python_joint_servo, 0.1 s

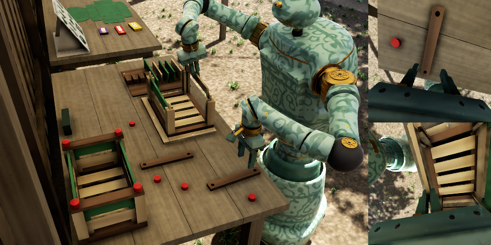R joints 131 45 -106 112 -97 111 117, 435 -195 178, -19 0 -98, 98 0 -19, 7. L joints 93 60 -80 129 124 -115 110, 417 239 66, 0 0 -100, 6 -100 0, 54. Torso joints 218. Base. Camera 918 1011 869, -27 -76 -59, -94 34 0
right.servo_j([2.282, 0.781, -1.846, 1.953, -1.701, 1.944, 2.047])
right.gripper.move(0.007)
left.servo_j([1.625, 1.043, -1.405, 2.250, 2.162, -1.999, 1.922])
left.gripper.move(0.054)
torso.move(0.218)
base.move(0.000, 0.000, 0.000)

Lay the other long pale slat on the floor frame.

right.servo_j([2.273, 0.775, -1.849, 1.943, -1.704, 1.937, 2.046])
right.gripper.move(0.000)
left.servo_j([1.627, 1.041, -1.405, 2.249, 2.164, -2.001, 1.924])
